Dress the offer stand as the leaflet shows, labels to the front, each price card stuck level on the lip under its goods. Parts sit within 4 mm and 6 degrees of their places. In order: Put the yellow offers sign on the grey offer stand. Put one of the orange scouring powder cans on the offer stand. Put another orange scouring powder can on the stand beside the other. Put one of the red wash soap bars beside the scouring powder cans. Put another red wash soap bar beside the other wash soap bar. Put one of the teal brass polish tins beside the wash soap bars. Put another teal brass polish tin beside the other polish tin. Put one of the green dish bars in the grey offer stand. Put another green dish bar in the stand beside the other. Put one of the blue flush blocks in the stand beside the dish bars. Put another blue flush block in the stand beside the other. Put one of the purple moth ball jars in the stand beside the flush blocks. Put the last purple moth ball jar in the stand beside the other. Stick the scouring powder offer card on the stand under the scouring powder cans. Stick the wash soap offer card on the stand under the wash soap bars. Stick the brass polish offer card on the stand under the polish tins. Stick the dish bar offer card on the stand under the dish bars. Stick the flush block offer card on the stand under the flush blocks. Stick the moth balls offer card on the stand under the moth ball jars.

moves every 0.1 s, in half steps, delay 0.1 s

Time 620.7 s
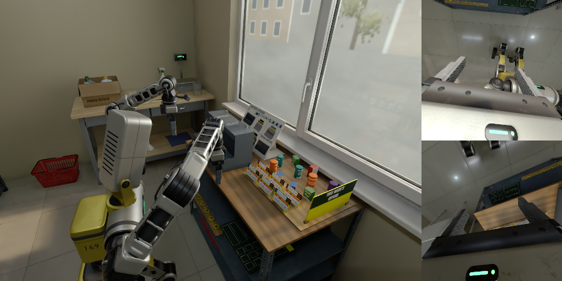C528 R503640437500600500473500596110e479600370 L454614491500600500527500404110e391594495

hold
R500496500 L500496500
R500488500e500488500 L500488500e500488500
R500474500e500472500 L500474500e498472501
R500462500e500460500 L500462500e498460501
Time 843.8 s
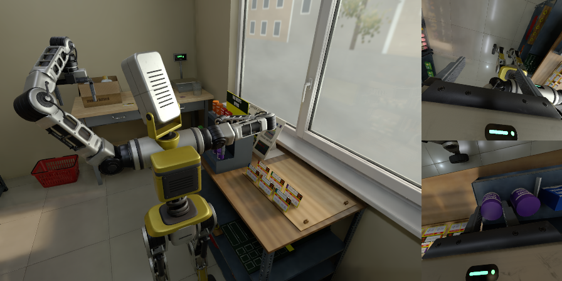C528 R515685553501600500453500588043e571613511 L363575473500600500591500542110e369555411

hold
hold
R500496500
R500478500
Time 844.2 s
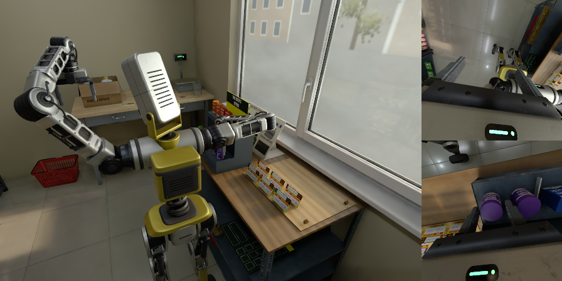C528 R515686553501600500453500588058e571614511 L363575474500600500591500542110e369555411

R500458500502500499469
R500434500
R500418500
R500426500
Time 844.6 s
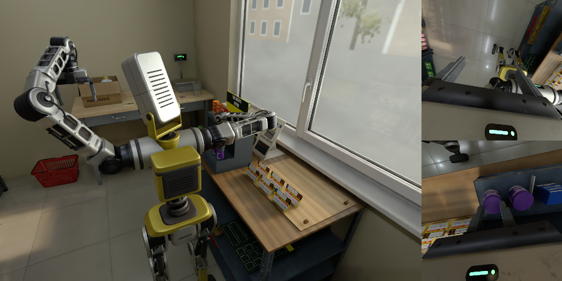C528 R515677553501600501453499588026e571611510 L363575474500600500591500542110e369555411

R499448498
R502474499
R502492499
hold
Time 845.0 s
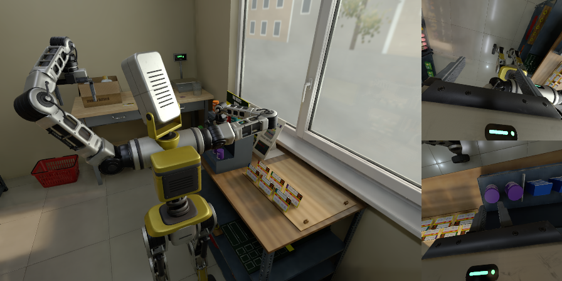C528 R515665553501600501453499588027e572609509 L363575473500600500591500542110e369555411

hold
B498500499
B490500491
B475500478
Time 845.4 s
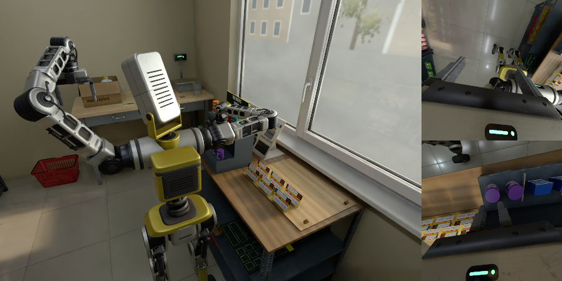C528 R515665553501600501454500589027e572609508 L363575474500600500591500542110e370555410

R503498496500500500500 B461501466
L505498493 B454502460
B456502461
B467501471
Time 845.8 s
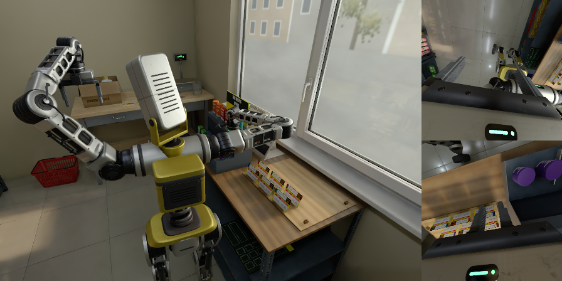C528 R533665530501600501463500593027e583609485 L374575467500600500595500532110e373555405

B484500486
L498500505 B490500503
R496504506 L496502506 B481500519
B465499532
